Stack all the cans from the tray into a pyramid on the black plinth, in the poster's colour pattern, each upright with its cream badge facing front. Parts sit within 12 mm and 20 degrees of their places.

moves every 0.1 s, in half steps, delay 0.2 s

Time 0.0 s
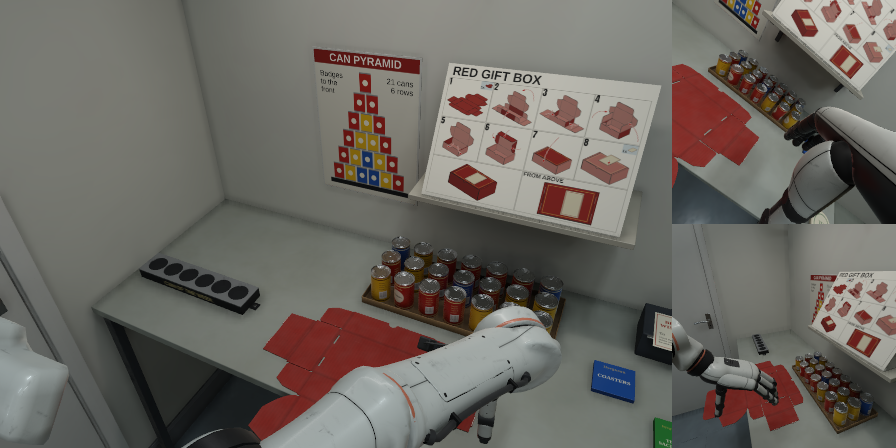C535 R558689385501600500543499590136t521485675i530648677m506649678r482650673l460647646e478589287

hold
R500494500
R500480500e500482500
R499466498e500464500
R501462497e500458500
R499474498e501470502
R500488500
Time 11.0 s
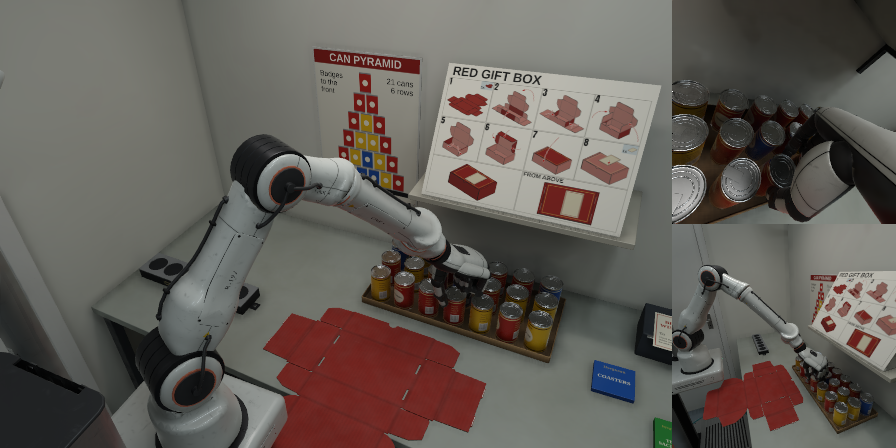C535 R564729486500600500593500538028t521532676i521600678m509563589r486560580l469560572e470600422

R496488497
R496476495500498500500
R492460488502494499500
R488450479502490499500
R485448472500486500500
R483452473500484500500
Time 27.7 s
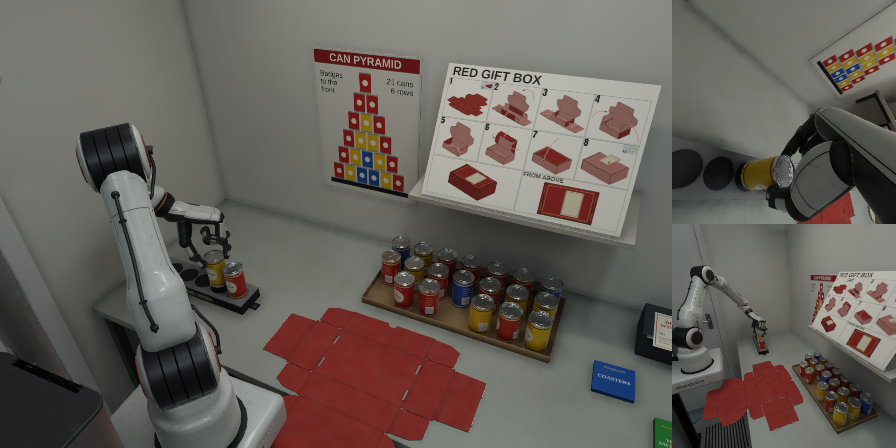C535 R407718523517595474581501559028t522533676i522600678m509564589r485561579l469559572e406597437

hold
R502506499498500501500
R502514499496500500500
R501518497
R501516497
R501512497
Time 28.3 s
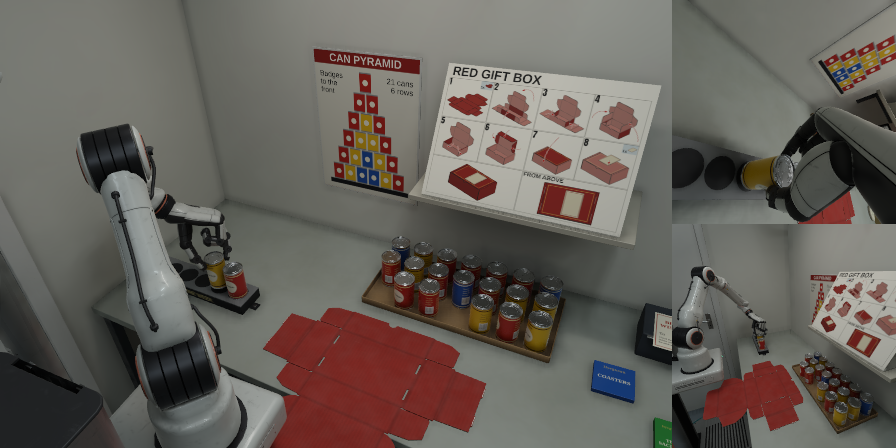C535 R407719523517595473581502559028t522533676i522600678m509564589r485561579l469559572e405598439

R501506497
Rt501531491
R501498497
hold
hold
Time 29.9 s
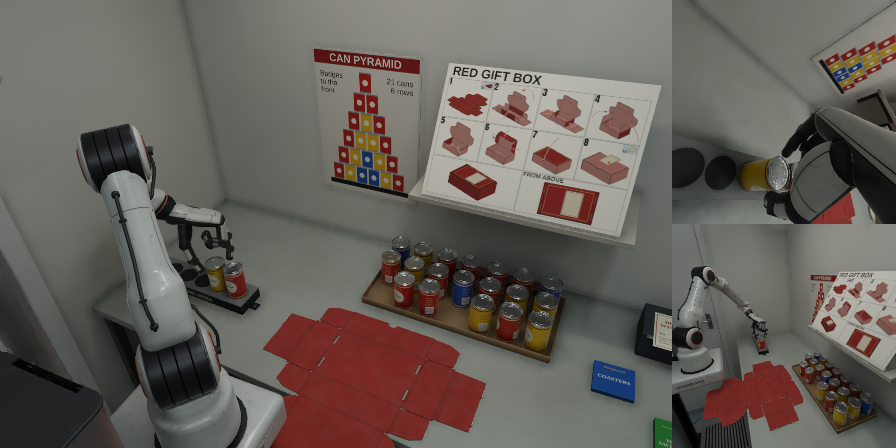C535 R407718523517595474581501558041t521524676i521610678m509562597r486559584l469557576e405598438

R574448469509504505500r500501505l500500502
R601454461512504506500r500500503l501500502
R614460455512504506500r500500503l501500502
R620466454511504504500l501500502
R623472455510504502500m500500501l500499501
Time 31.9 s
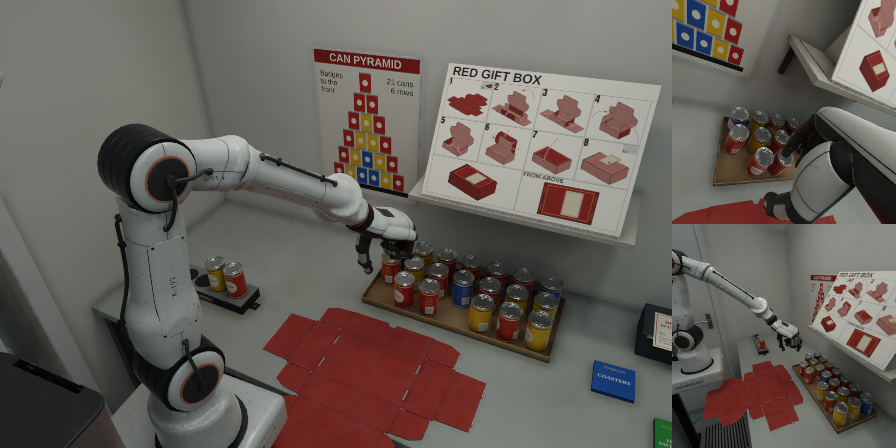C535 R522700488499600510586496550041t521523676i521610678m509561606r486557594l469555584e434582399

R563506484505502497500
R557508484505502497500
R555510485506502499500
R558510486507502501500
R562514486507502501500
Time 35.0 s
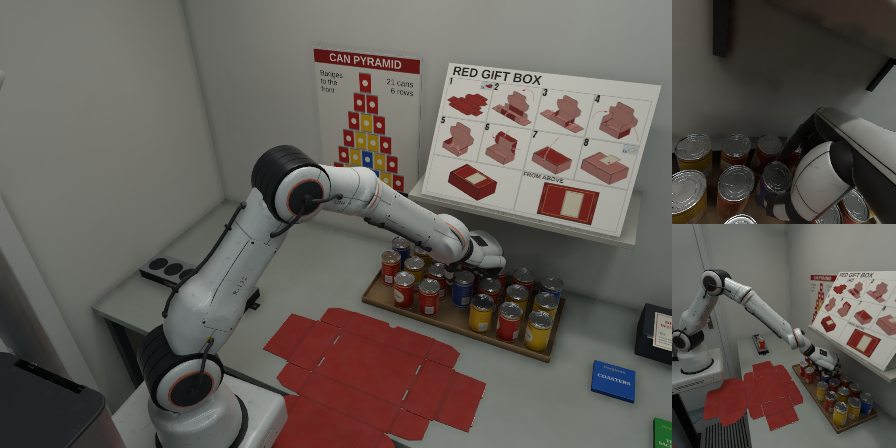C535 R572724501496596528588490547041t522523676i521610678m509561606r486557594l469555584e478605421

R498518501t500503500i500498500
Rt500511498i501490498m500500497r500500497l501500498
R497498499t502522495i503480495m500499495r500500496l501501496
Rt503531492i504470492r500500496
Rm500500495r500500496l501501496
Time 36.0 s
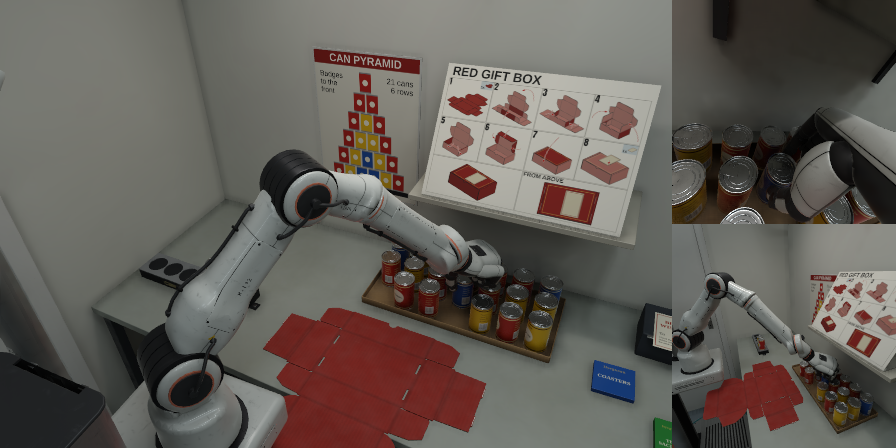C535 R572730501496596528588490547026t521533676i521600677m509561597r486557586l470557578e480607423

Rm500501496r499501497l500501497
R496498500
Rm500502498r499502498l500501498
Rm500502498r500502498
hold
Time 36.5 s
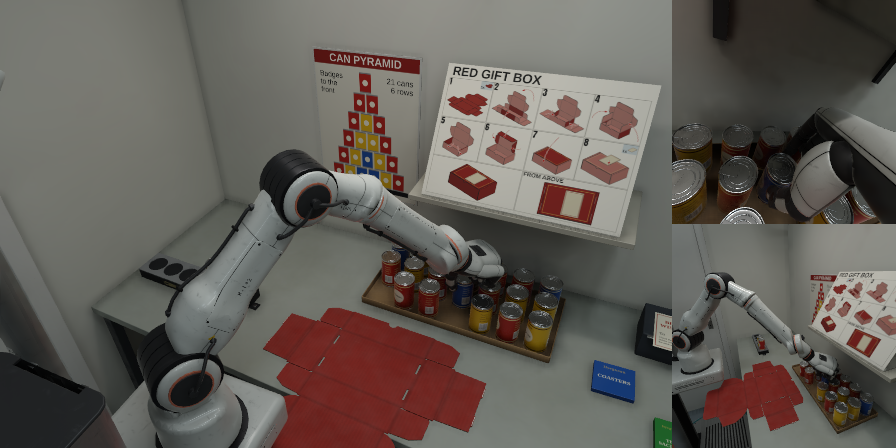C535 R572730501496596528588490547027t521533676i521600677m509562591r486558581l469559573e480607423

hold
R497490499
R496478497500498500500
R496460491500494500500
R491448482500490500500
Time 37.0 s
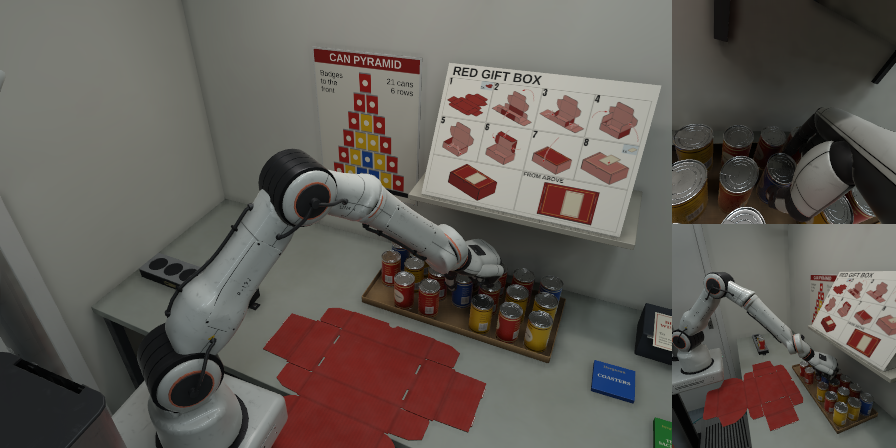C535 R572730501496596528588490547028t521533676i521600677m509564589r486560580l469559572e480607423

R484454470500486500500
R474468455501480502500
R462484429501472502500
R449494411501462502500
R440494411501460502500
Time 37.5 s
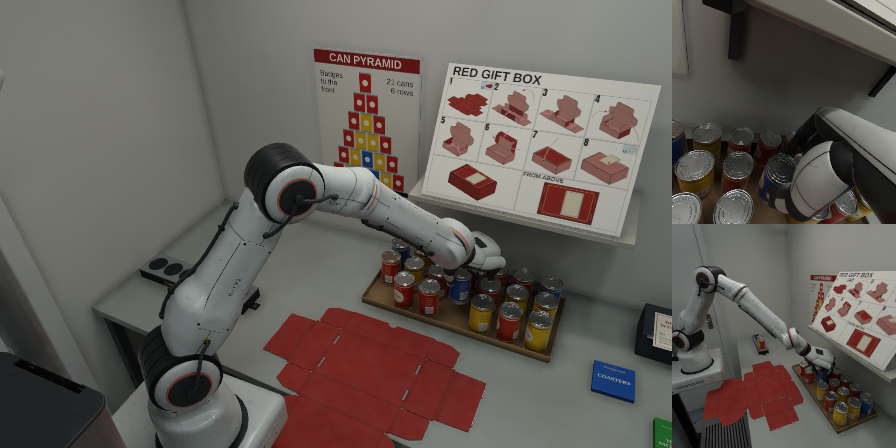C535 R567719493492596527580490559028t522533676i521600677m509564589r486560580l469559572e476601416

R432492422501460502500t502531492r499501499
R411488447502458504500
R387482471500456504500
R376476499499458503500
R371472521499460503500
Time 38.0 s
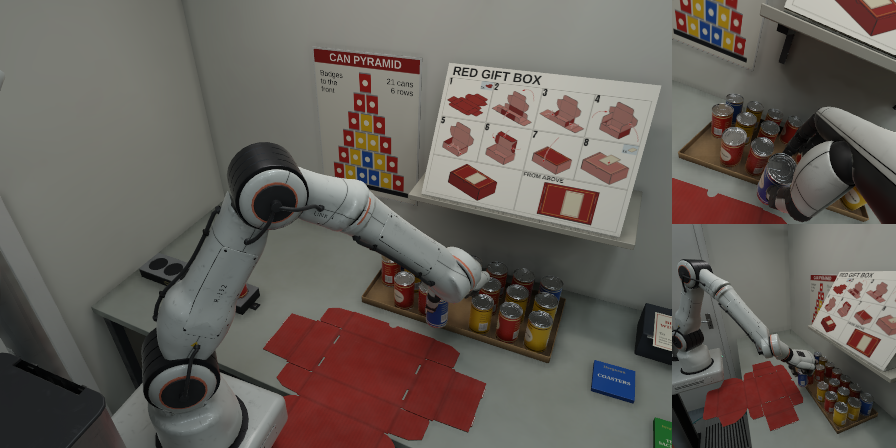C535 R551718474485596524557489582028t521533676i521600677m509564589r485561579l469559572e471595405

R372472538498460505500
R375472550498462505500t502530492i505471492
R380472559500466504500
R380470563502468504500
R384470568502468504500
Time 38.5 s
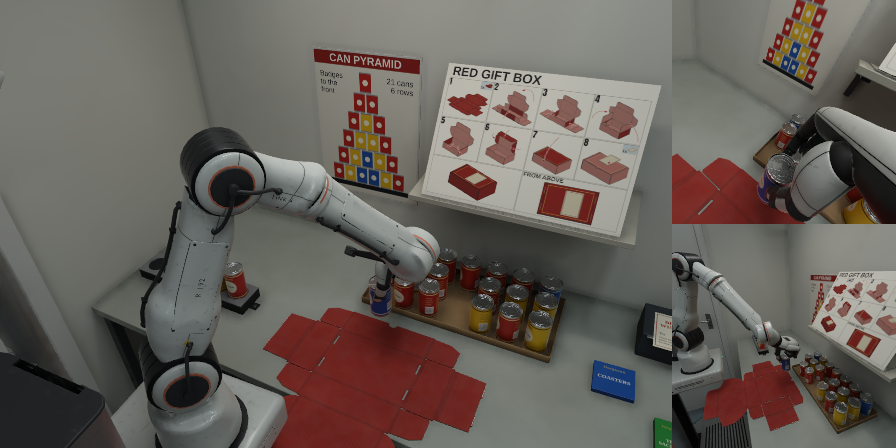C535 R514711481477596514522491597028t521533676i522600678m509564589r485561579l469559572e457588405

R387470571502470504500
R386470572502472504500
R386472567501472502500
R383470566501472502500
R382470564502472504500
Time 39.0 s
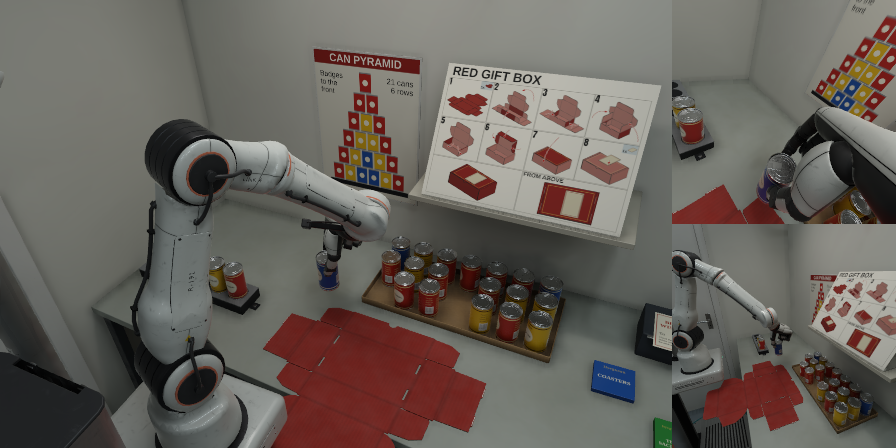C535 R482704500474596507494491599028t521533676i522600678m509564589r485561579l469559572e446585408

R382470560504474503500t503531491i503470491
R379470557504474503500
R376470556504474503500
R377472554502474504500
R375472550502474504500
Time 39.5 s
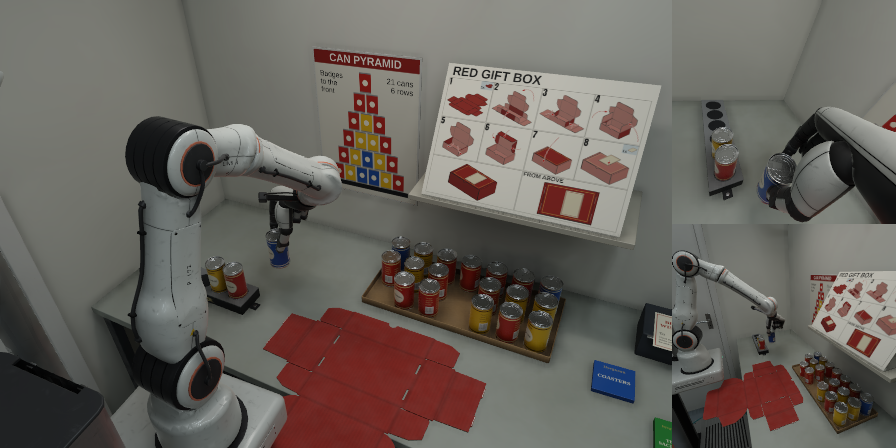C535 R450697516473596499469492595028t521533676i521600677m509564589r485561579l469559572e439584411

R375470548504474503500
R373472545504474503500
R371480541502474504500
R371502536502474504500
R374526533504474503500
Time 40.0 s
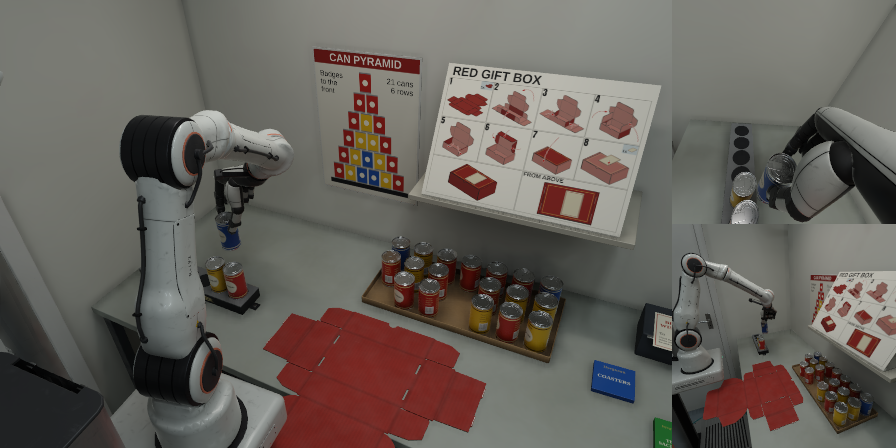C535 R420691528474596493449492585028t521533676i521600677m509564589r485561579l469559572e434586419

R385554528504476503500
R398576522502478504500
R423590514502482504500
R449590509504486503500
R475570503504490503500
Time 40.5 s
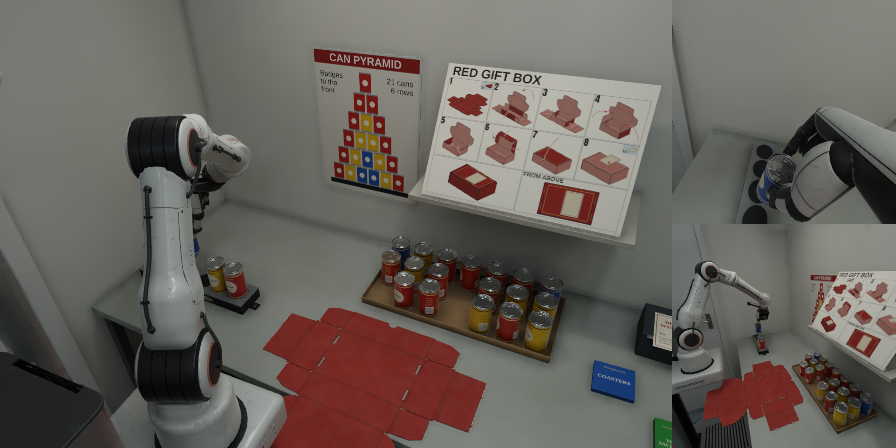C535 R386704537476596485428493569028t521533676i521601677m509564589r485561579l469559572e428593435

R491544500504494503500
R499518498
hold
hold
hold
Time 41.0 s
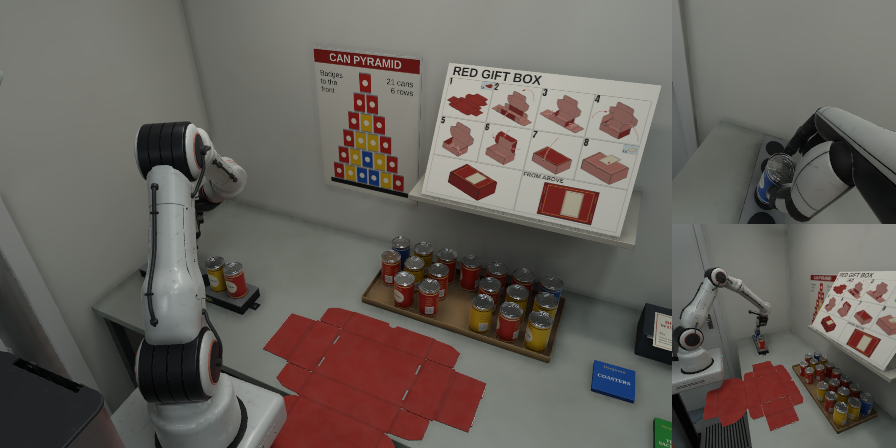C535 R381718537476596485424491564028t521533676i521600677m509564589r485561579l469559572e426600446

hold
R501498497
R503498496
hold
hold
hold
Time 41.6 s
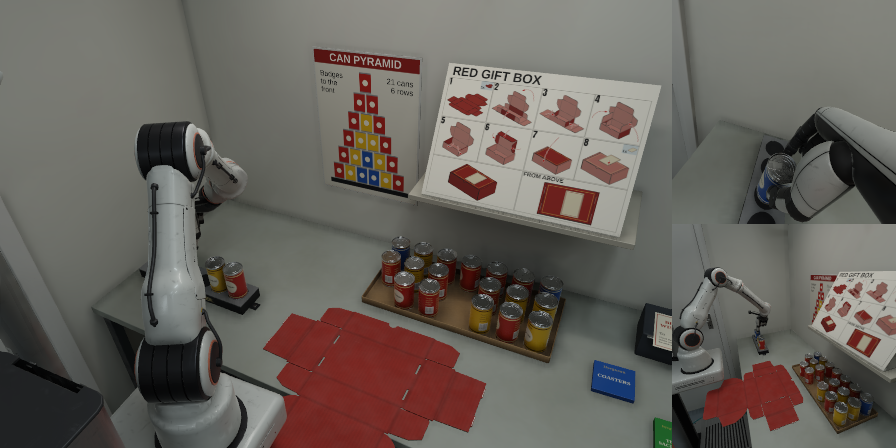C535 R381718537476596485424491564028t521533676i521600677m509564589r485561579l469559572e426600446

R502504499
R502514499
R502518499
R501516497
R503512496
R503508496
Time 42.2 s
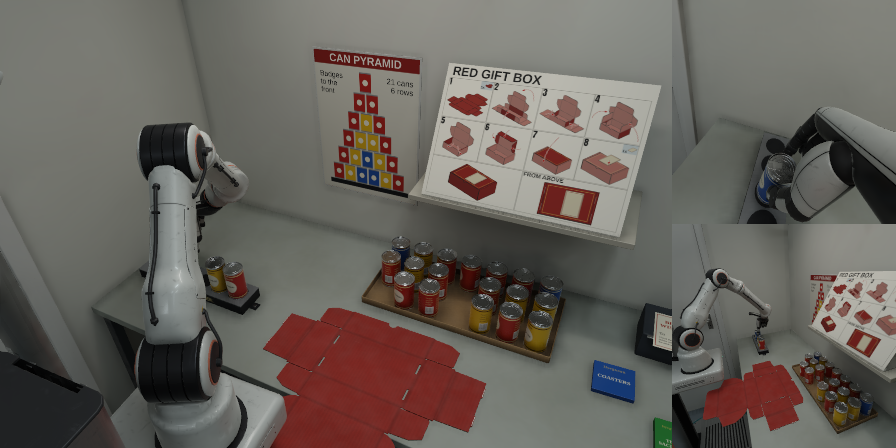C535 R382721538476596485424491564028t521533676i521600677m509564589r485561579l469559572e426602448

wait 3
R499498498t501516497i502485497
R501500497t501500500i500499500
R501500497t500499500i500501500
Rt500499500i500501500
Rt500498500i500501500
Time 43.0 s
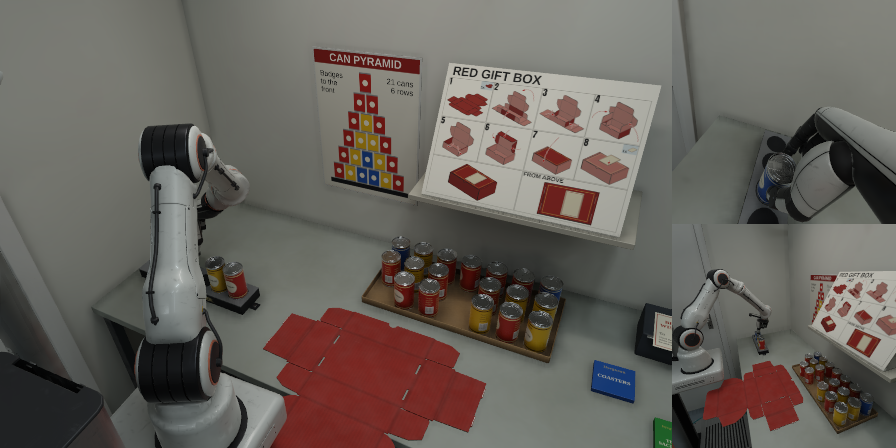C535 R382724538476596485424491564029t521532676i521601678m509564589r485561579l469559572e426603449

R501496497t500498500i500502500
R501482497t500491500i500508500m500499506r500500504l501498504
R501466497t500493500m500499508r500498505l500498504
R507454497500502500500i500504500m500499508r500497510l501497508
R516448492500506500500i501500500m500500508l500499505
R546448485502516499500m500499508r500500505l501500504
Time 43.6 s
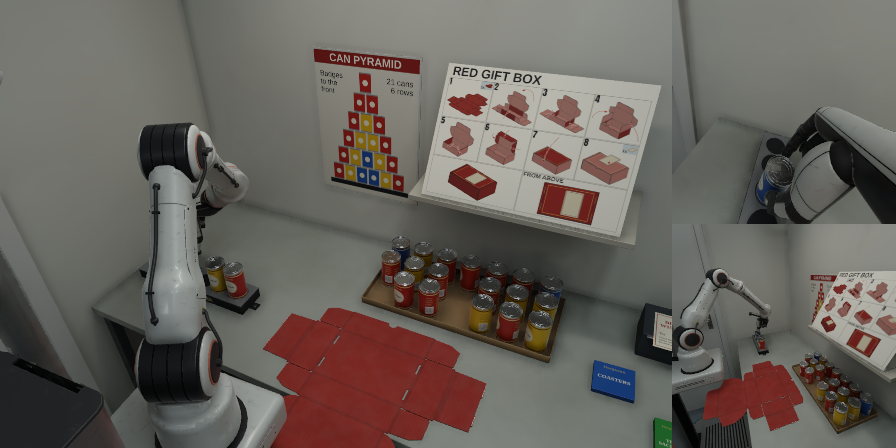C535 R382720538476596485424491564041t521524676i521610678m509563594r485560583l469558575e426601447

R577454477501524497500r500500503l501500502
R605462468500530496500m500500503r500500503l501500502
R617470462500534496500l500500502
R624478457502536495500r500499502l500500502
R625484456501536493500
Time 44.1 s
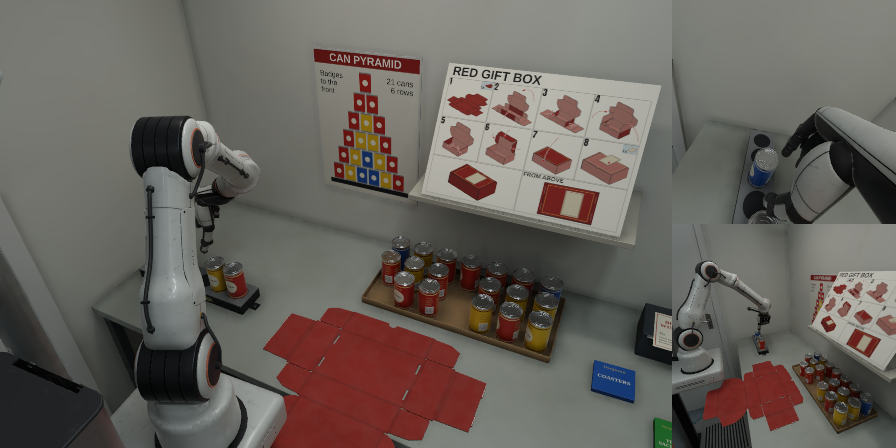C535 R397708533476597491436491577042t521523676i522610678m509562604r486558592l470556582e430592433

R626488454498534492500l501499501
R624490453497534493500l501499501
R623494451498536492500
R622498449498536492500
R623500446497534493500
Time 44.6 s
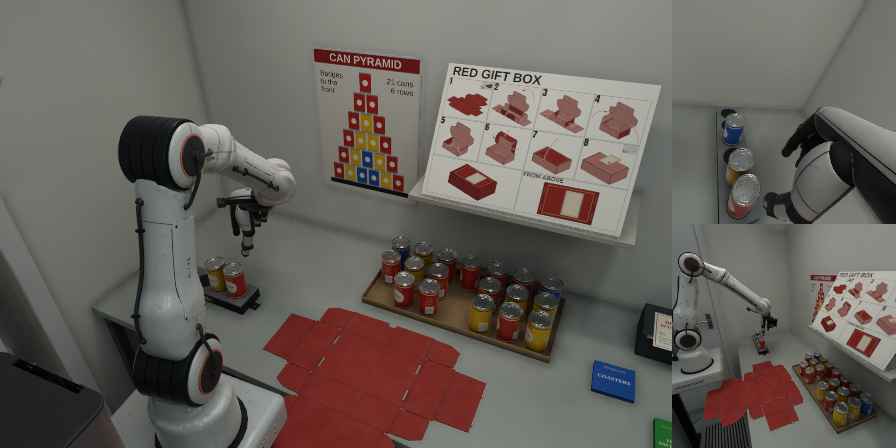C535 R431704522478597500465492593042t521523676i522610678m509562605r486557594l470556584e434585415

R622502449497534493500
R622506449497534493500
R622508449496534491500
R622510449494536492500
R620510450497534493500
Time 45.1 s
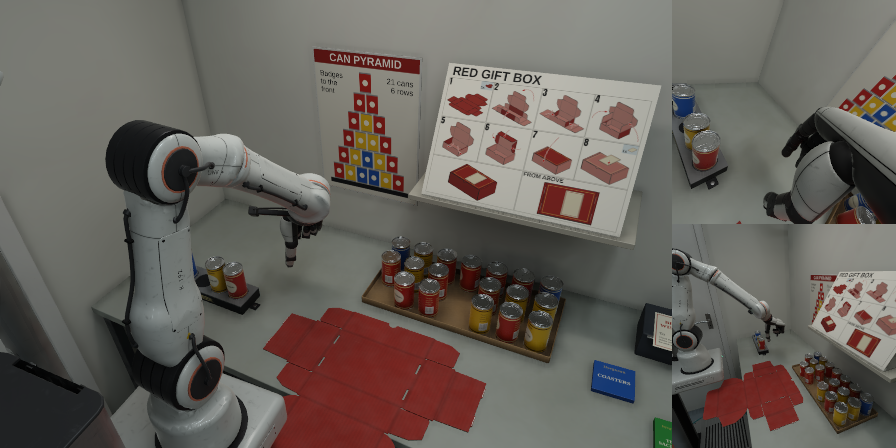C535 R465704509482598507498493600042t521523676i522610678m509562605r486557594l470555585e435582404

R623512451497534493500
R623514451495534494500
R621514452495534494500
R622514454494534492500
R625514455494534492500
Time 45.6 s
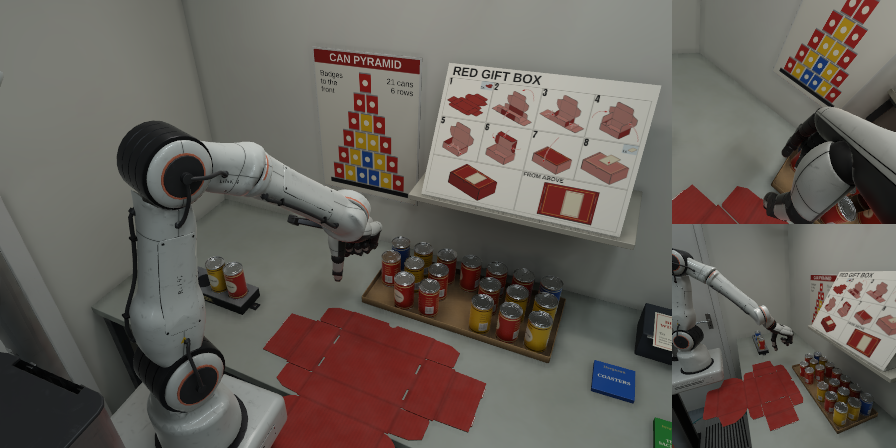C535 R495707497488599509527495596042t521523676i522610678m509562605r486557594l470555585e440583403

R623514455495534494500
R623514455495534494500
R622512458495532494500
R623512460495532494500
R624514459495532494500
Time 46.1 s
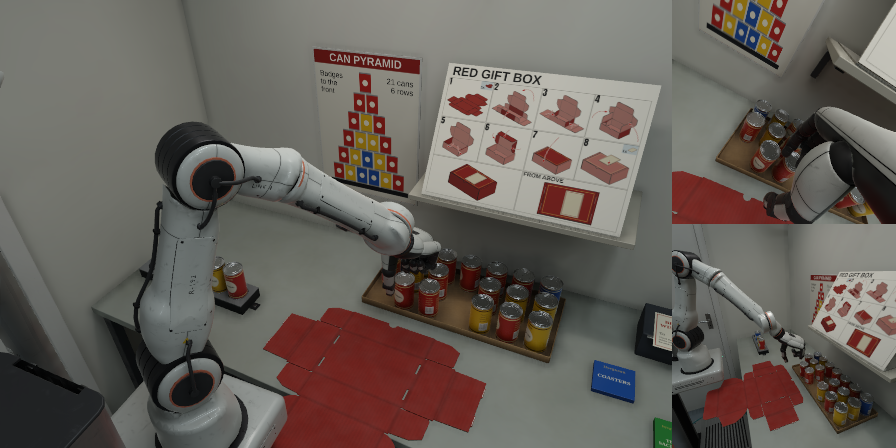C535 R532711483494600507558498581042t521523676i522610678m509562605r486557594l470555585e451586406

R625514461495532494500
R626512463495532494500
R627512464495532494500
R627512464495532494500
R623512466496530495500
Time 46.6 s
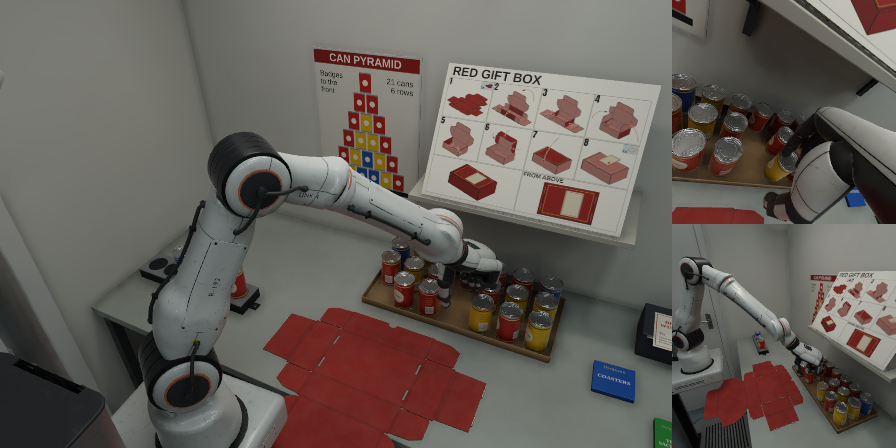C535 R565715472497600505579499561042t521523676i522610678m509562605r486557594l470555585e467593410

R622512469494528496500
R611512472495524494500
R594510478495520494500
R563506484497512495500
R538502491497506495500
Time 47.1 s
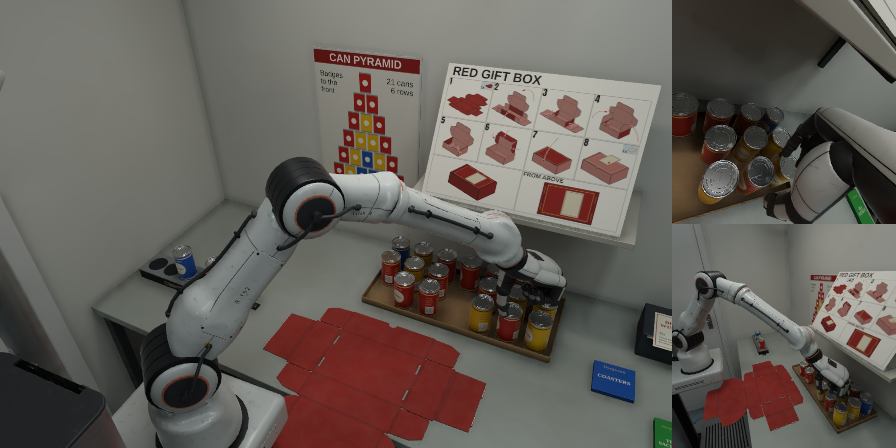C535 R598718464498600501593501538042t521523676i522610678m509562605r486557594l470555585e484607413

R515500495
hold
hold
hold
hold
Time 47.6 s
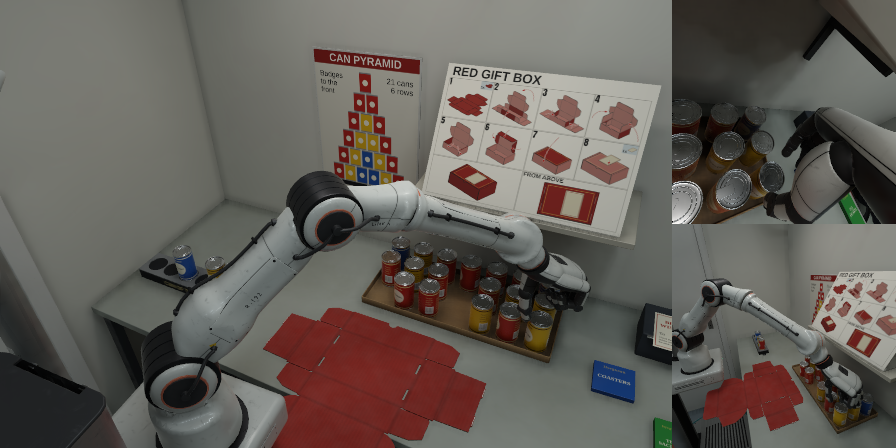C535 R608719461500600499595500532042t521523676i522610678m509562605r486557594l470555585e490613414

hold
R496496500
hold
hold
hold
R497508499502496499500
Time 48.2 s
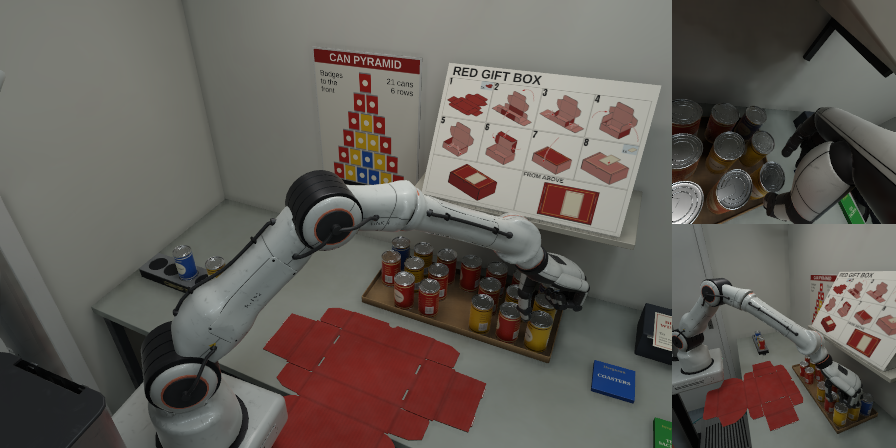C535 R608719461501600499595499532042t521523676i522610678m509562605r486557594l470555585e490612414

R496520497502494499500
R498528496500496500500
R497528499500498500500t501504500i500498500
R497530499t501509500i500492500
R497526499t500512500i499489500
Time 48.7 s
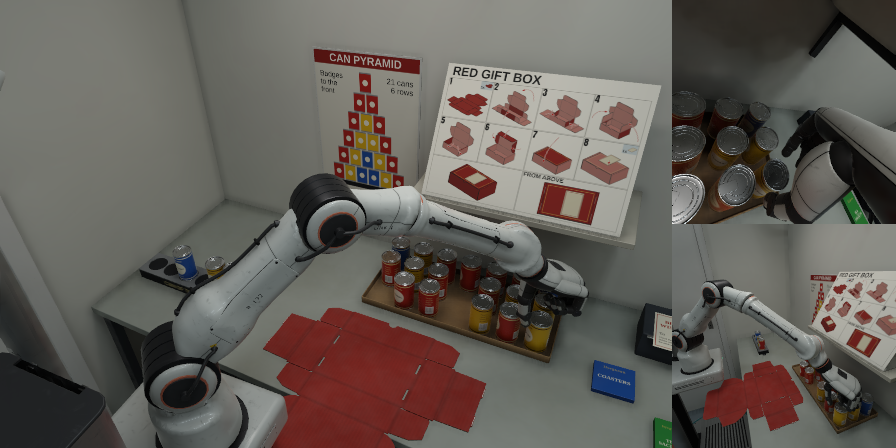C535 R608724461501600500594499535042t521523676i522610678m509562605r486557594l470555585e491614414

R497516499t500503500i500498500
R497504499t500511498i501490498m500500498r500501497l500501498
Rt502523495i503478495m500499495r500500496l501500496
Rt503531492i504470492r500500496l501501496
Rm500500495r500500496l501501496
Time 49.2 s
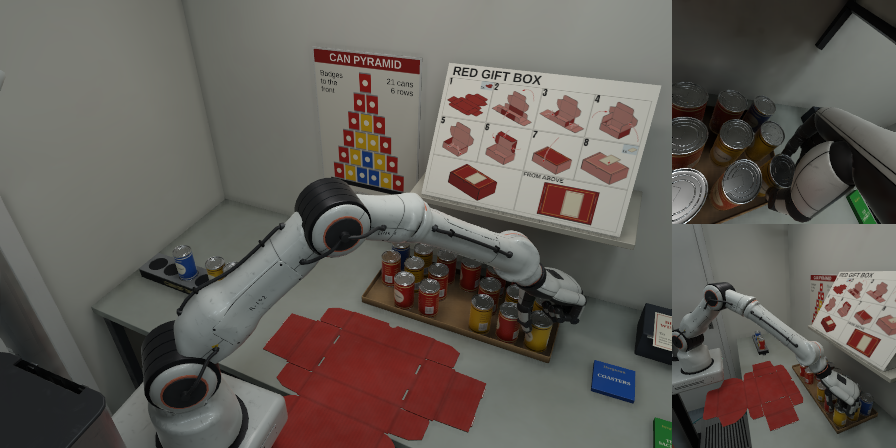C535 R608729461501600500594499535029t521532676i522602677m509562604r486557592l470556583e493616414

Rt503532491i504470492m500500495r500500496l501501496
Rr500501496
Rm500500496r500501496l500501497
R497494499m500500496r500501496l500501497
R497486499500496500500
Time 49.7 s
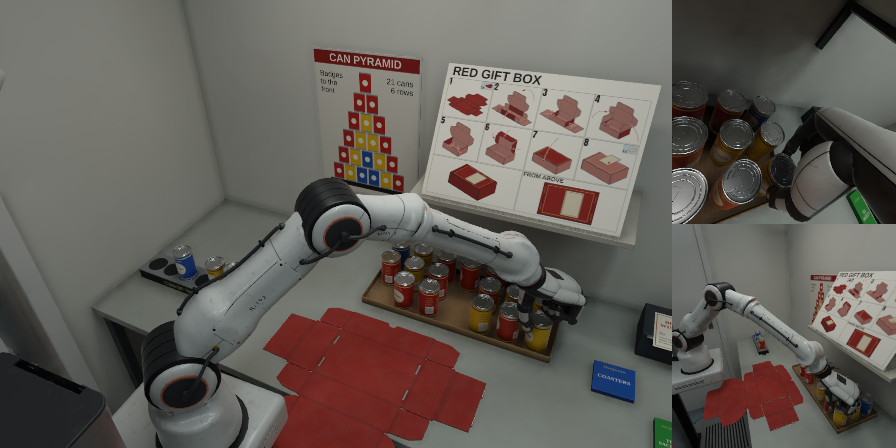C535 R608729461501600500594499535026t521534676i522601677m509561596r486557586l470557577e493616414

R497474499500492500500m500501496r500501497l500501497
R496460497500484500500
R495452494500476500500m500502498r500502498l500501498
R492456488503470501500
R491468485503466501500m500501499r499502499
